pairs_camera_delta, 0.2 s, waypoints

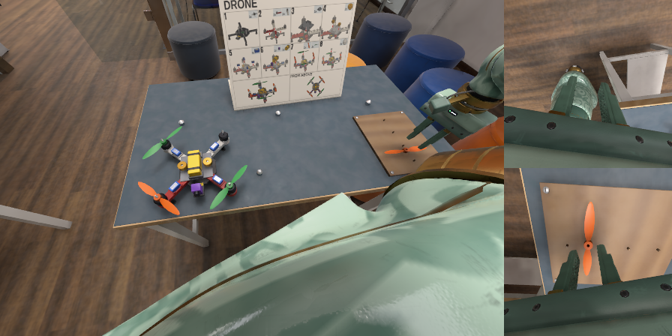R 469 -79 472, 0 50 87, -42 -79 45, 27. L -490 164 265, 0 50 87, 23 -84 49, 33. Base. Head -29 60. Camera 434, 0 -50 -87

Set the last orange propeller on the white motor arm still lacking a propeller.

R: position x=+2 y=+17 z=+30 rotation rx=+0.0 ry=+0.1 rz=+0.0 | L: position x=+0 y=-1 z=+0 rotation rx=-0.1 ry=+0.3 rz=+0.4 | base forward=+0 left=+0 turn_left=+0.0 | head pan=+0.1 tilt=+0.0
